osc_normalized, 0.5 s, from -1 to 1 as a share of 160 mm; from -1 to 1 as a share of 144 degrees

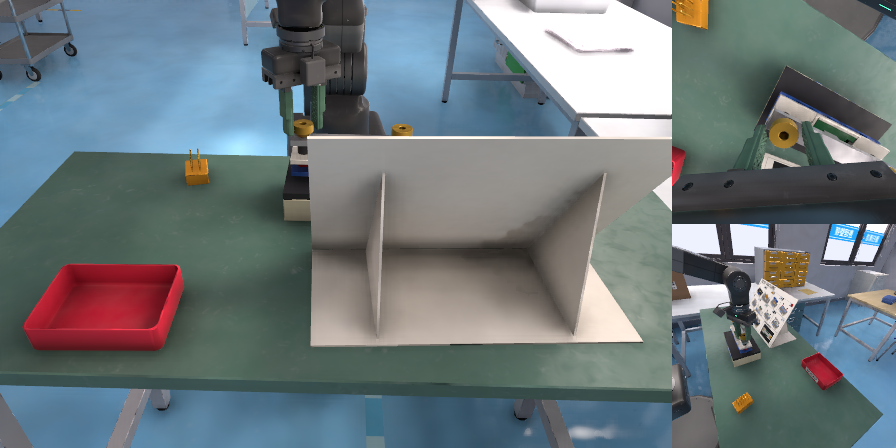R 448 -100 148, 0 0 -100, -44 90 0, 41. Base. Camera 1195 -120 485, -81 8 -58, 9 100 1

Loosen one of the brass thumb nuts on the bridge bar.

[0.002, -0.003, -0.001, 0.001, 0.003, -0.434, 0.25, 0.000, 0.000, 0.000]
